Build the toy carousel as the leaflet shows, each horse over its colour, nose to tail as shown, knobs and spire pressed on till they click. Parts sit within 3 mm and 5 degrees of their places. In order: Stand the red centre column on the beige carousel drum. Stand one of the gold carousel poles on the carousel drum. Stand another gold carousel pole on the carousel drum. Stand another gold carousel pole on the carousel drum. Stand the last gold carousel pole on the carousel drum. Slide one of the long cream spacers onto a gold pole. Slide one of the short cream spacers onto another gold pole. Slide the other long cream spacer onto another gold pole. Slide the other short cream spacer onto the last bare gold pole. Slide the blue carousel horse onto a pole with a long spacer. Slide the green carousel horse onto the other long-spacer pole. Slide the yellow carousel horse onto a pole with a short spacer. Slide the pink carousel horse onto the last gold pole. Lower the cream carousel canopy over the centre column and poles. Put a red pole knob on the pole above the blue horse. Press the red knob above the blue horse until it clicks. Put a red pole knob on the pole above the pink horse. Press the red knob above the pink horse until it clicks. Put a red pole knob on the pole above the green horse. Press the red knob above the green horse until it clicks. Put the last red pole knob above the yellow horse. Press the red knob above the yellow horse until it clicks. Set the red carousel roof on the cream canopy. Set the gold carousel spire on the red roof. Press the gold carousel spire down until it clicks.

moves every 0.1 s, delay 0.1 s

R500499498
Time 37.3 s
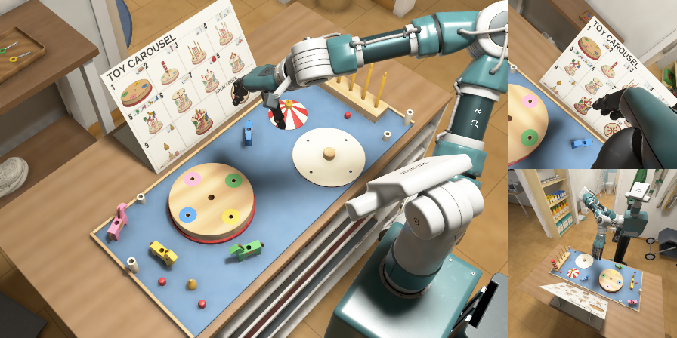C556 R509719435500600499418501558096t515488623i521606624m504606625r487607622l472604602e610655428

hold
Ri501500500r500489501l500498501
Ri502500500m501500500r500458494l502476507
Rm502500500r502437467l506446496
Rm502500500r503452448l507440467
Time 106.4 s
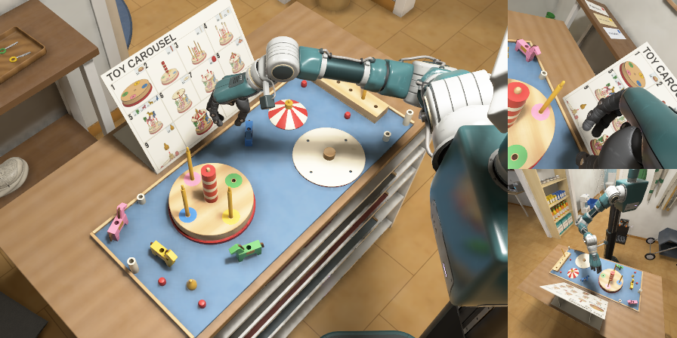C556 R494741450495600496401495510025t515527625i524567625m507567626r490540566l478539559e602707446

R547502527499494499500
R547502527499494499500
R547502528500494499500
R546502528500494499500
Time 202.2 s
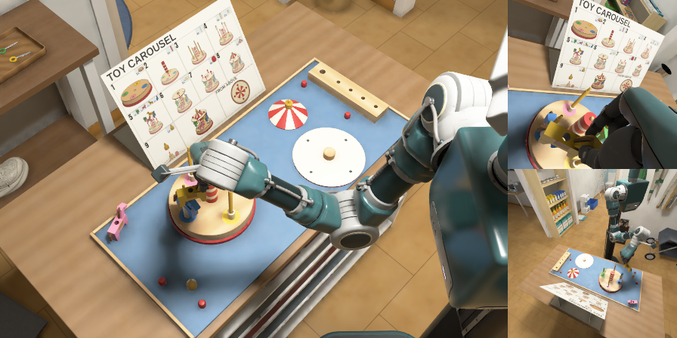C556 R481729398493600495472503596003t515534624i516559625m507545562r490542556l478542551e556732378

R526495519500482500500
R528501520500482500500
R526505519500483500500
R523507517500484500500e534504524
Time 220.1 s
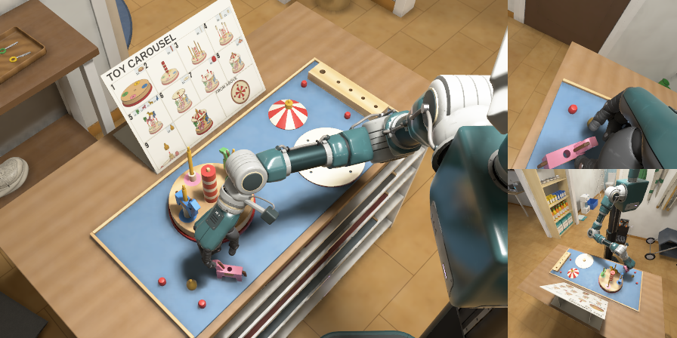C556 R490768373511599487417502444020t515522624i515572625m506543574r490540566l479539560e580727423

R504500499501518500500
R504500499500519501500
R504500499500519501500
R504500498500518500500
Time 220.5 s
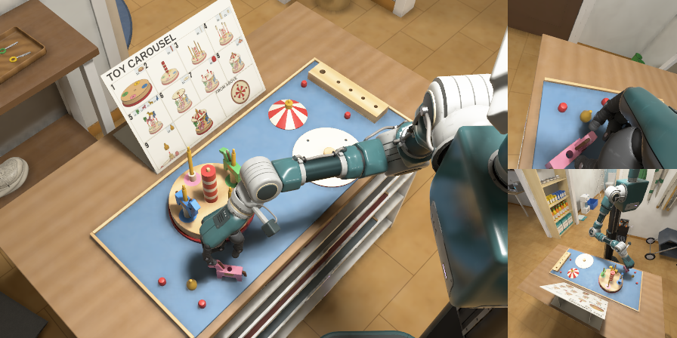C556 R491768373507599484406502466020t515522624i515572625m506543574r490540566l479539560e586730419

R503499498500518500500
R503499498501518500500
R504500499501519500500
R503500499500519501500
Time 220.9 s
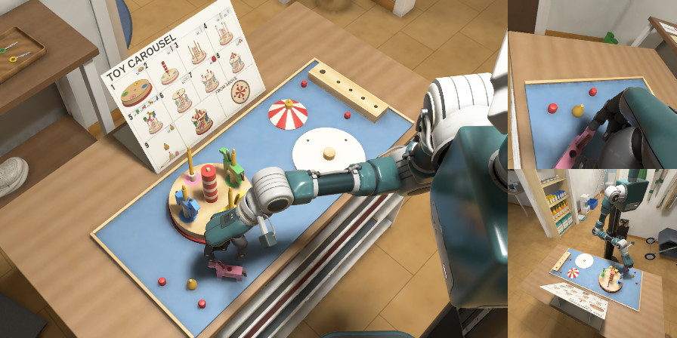C556 R492768373503599483400502493020t515522624i515572625m506543574r490540566l479539560e592733409

R504500498500518500500e510505476
R503499498501518500500e505503489
R503500498501519500500e502501499
R503500499500519500500e500500502
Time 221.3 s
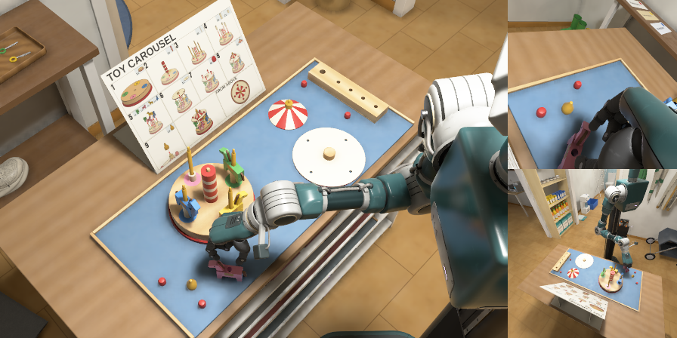C556 R493768373498599483402502522020t515522624i515572625m506543574r490540566l479539560e596735400

R503500498500518500500e498500502
R503500497501518500500e496500499
R503500497501519500500e496501495
R503499498500519500500e493502497
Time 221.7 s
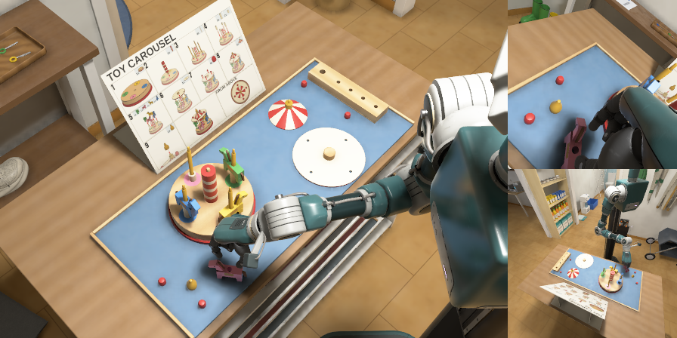C556 R494768373494599484412502548020t515522624i515572625m506543574r490540566l479539560e595736400

R502500498500519500500e490501501
R502500499501519500500e487500504
R503500498501518500500e488501498
R503500498500518500500e488502496
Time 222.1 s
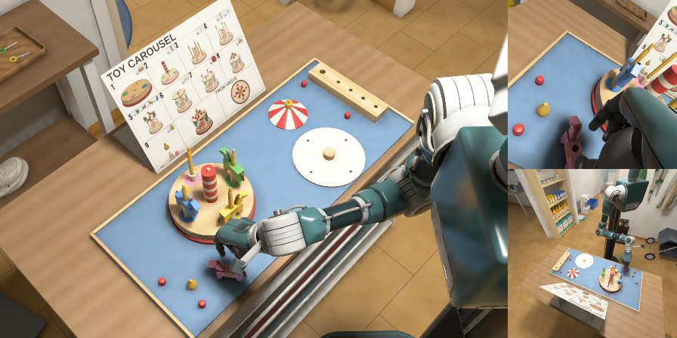C556 R494768373490599487430502571020t515522624i515572625m506543574r490540566l479539560e591736399

R503500498500519500500e485501498
R502500498500519501500e483501499
R502500498500519501500
R502500498500519500500
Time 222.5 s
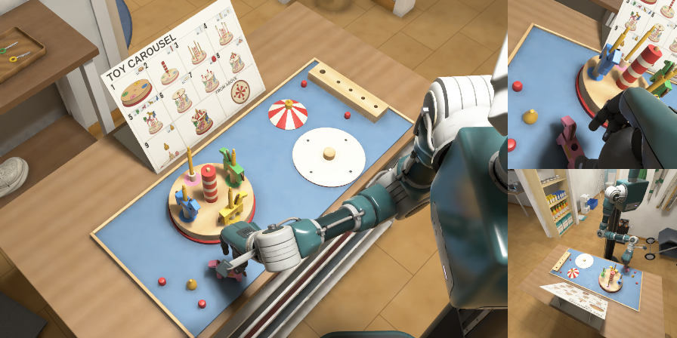C556 R495769372486598490452502588020t515522624i515572625m506543574r490540566l479539560e586737398

R503499498501519500500
R503499498501518500500e491501479
R503500498500518500500
R502500499500519500500
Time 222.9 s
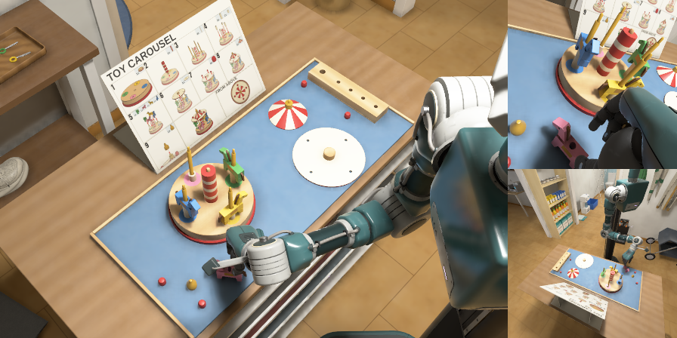C556 R496769372484599495482502598020t515522624i515572625m506543574r490540566l479539560e582738386

R502500498501518500500
R502499498501516500500
R502500498500513500500e492499490
R502500498500509500500
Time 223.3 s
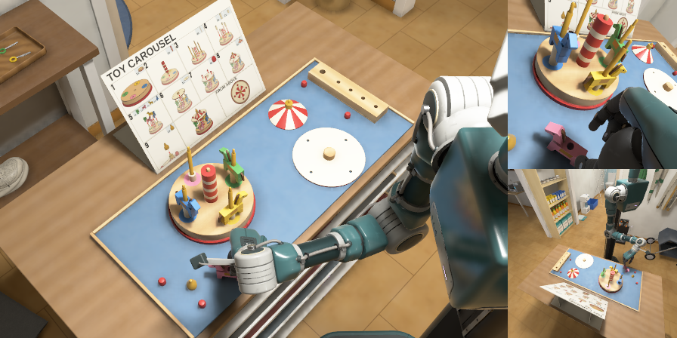C556 R496769371483599499506502600020t515522624i515572625m506543574r490540566l479539560e579738378

R502500500500506500500e494499500
hold
hold
hold
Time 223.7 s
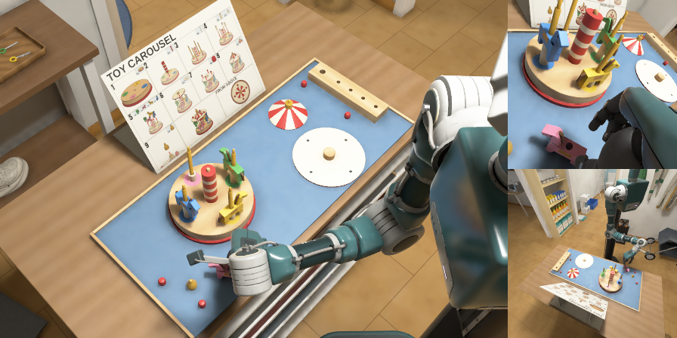C556 R497769372483599500512502599020t515522624i515572625m506543574r490540566l479539560e577737378

R501510499500502500500
R501521500500503500500
R501526500500502500500
R502524499
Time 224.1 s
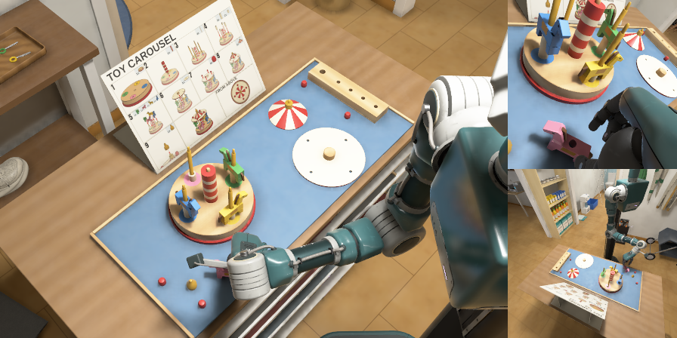C556 R496776372484599501515502599020t515522624i515572625m506543574r490540566l479539560e578737377

R502520499
R502515499
R501508499
hold
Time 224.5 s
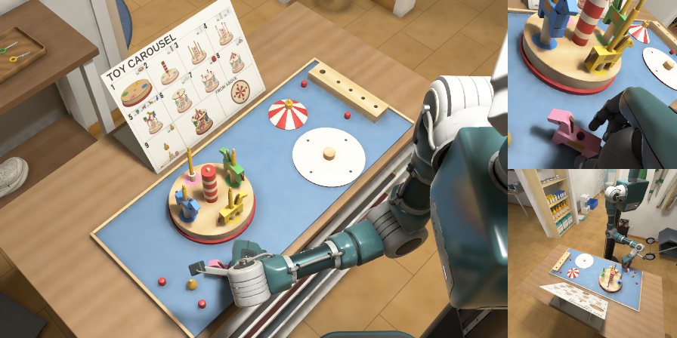C556 R497783372484599501515502599020t515522624i515572625m506543574r490540566l479539560e579737377

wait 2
Rt500505500i500495500
hold
Rt500505500i500495500
Rt500505500i500495500
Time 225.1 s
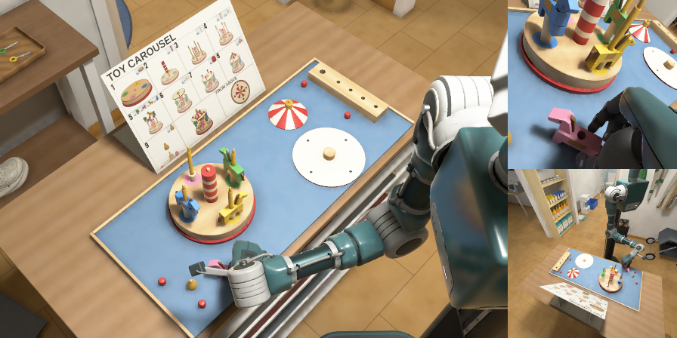C556 R497783372484599500515502599014t515526624i515568625m506543574r490540566l479539560e579737377

Rt500504500i500495500
Rt500504500i501494500
Rt500505500i501494500
Rt500501499i500498499
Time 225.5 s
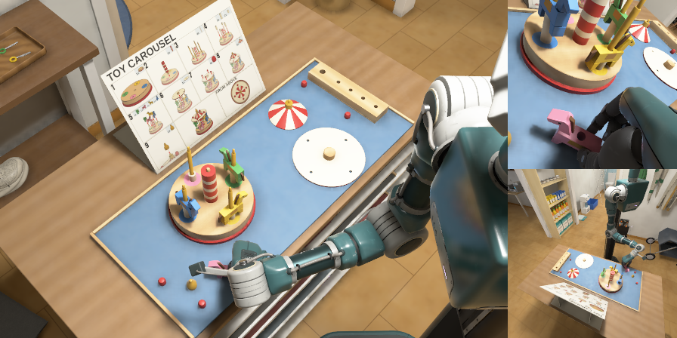C556 R497783372484599501515502599008t515531625i515563626m506543574r490540566l479539560e579737377

Rt501505498i501494498m500501499r500500499l500501499
Rt501507497i501492497m500500497r500500497l500500497
R501499499t501508498i501493498l501500497
Rm500500497r500500497l501500497
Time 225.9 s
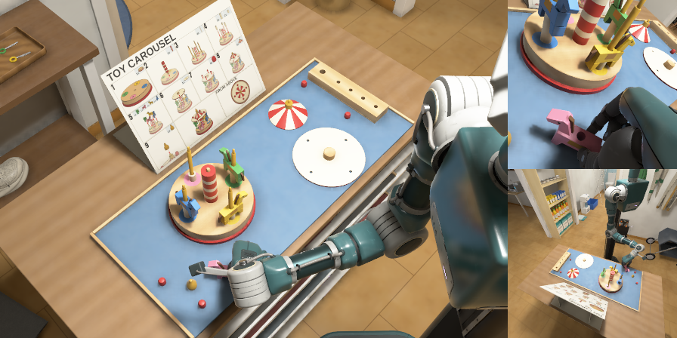C556 R497783372484599501515502599007t515531624i515562625m506544572r490540564l479539558e579737377

R501492499m500500497r500500497
R501480499m500500497r500500497l500500498e497500504
R500467501
R499457504500498500500m500500497r500501498l500501498
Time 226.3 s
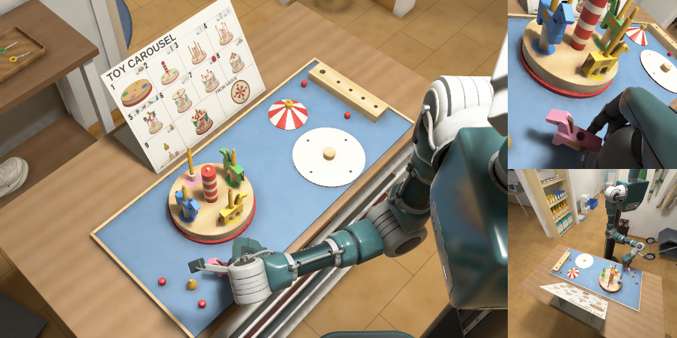C556 R497775372484599500514502599007t515531624i515562625m507544568r490540560l479539555e578737378

R497451508500496500500e494499497
R495449512501494500500e495499487
R493452518501492500500m500501498r499501498l500501499e494499488
R490455525501489500500e490499500
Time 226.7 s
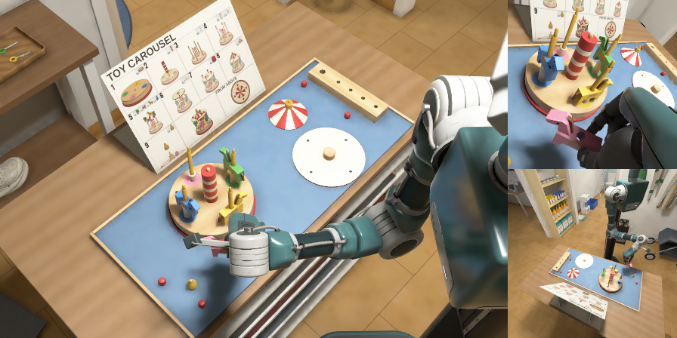C556 R495756376483599499507502600007t515531624i515562625m507544566r490541559l479540553e577737376

R488461532500487500500e486499515
R486467537500485500500
R485473541501483500500
R483478543501482501500
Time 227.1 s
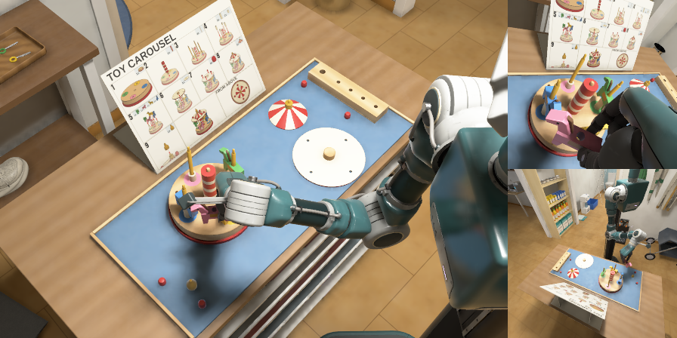C556 R489741391484599495486503599007t515531624i515562625m507545565r490541558l478541552e571737381

R483484544500482501500
R482490545500482500500
R482495546500482500500e498492541
R482500547500482501500
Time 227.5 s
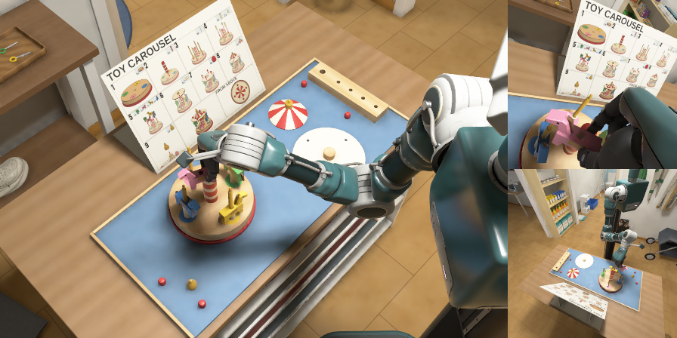C556 R480735410485599491460502591007t515531624i515562625m507545565r490541558l478541552e567735396

R483503546500483501500
R485506542500484501500
R487506534500487501500
R490506526500490500500
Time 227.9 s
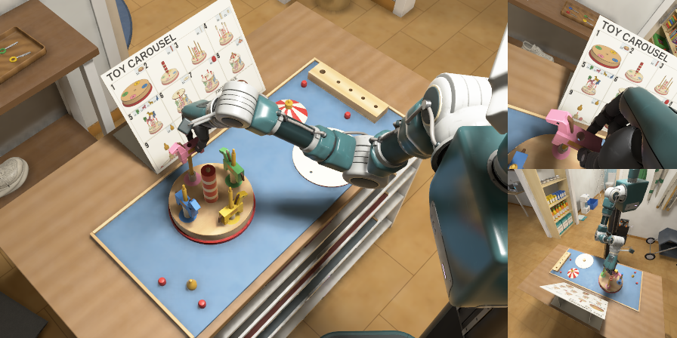C556 R473737429487598487438502578007t515531624i515562625m507545565r490541558l478541552e567731412

R494504516500494500500
hold
hold
hold
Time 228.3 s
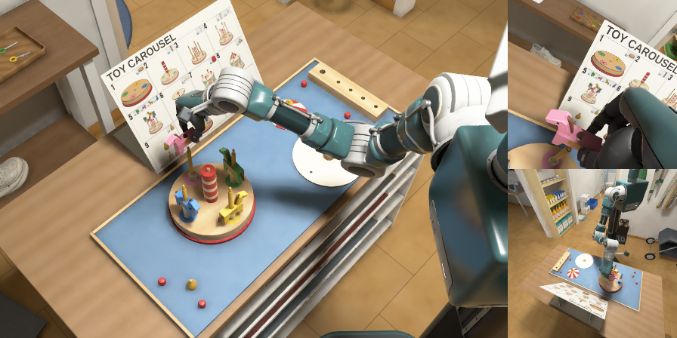C556 R470738435488598486432502573007t515531624i515562625m507545565r490541558l478541552e567728417

hold
hold
R501501499
hold
hold
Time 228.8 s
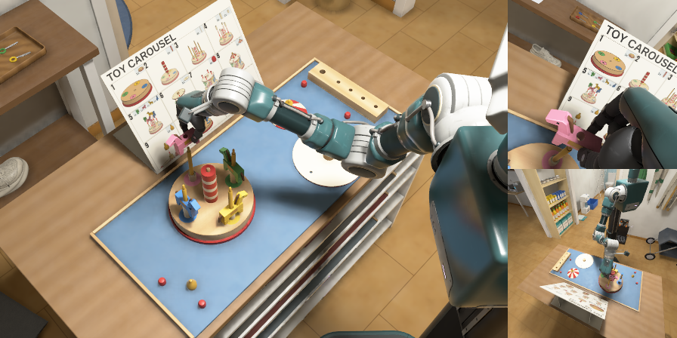C556 R470738435488598486432502574007t515531624i515562625m507545565r490541558l478541552e567728417

hold
R502506500498499502500
R503514502497498504500
R503519502498499503500
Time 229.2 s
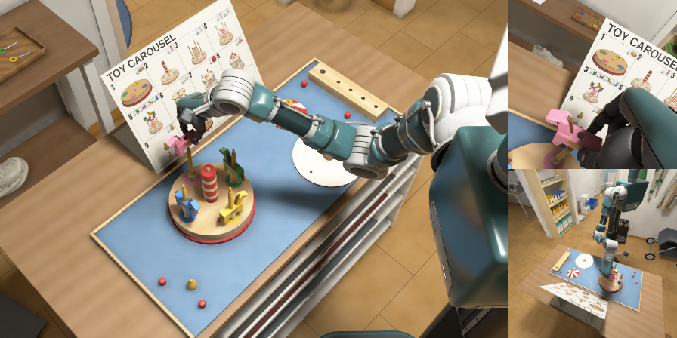C556 R470741435487598484432502573007t515531624i515562625m507545565r490541558l478541552e568729416

R502518500
R502515499
R501511499
R501506499
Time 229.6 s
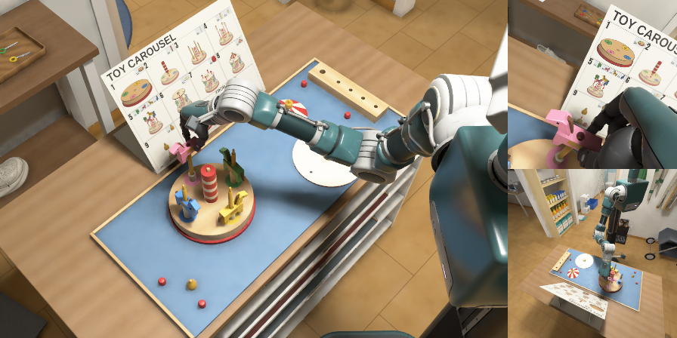C556 R470749436485597483431502573007t515531624i515562625m507545565r490541558l478541552e572730415

hold
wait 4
R501498499
hold
R501498499
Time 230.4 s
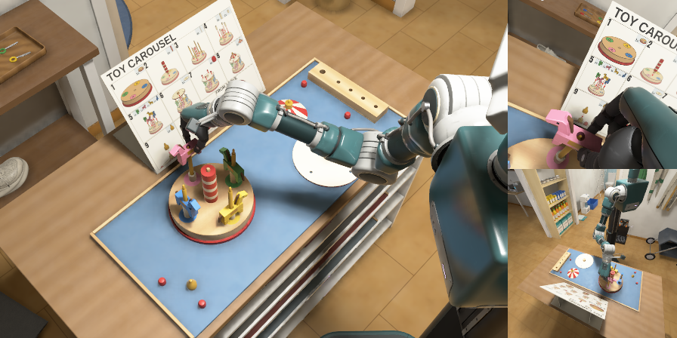C556 R470749436485597483431502573007t515531624i515562625m507545565r490541558l478541552e573731414

hold
hold
R501511499
R501523498
R501530498
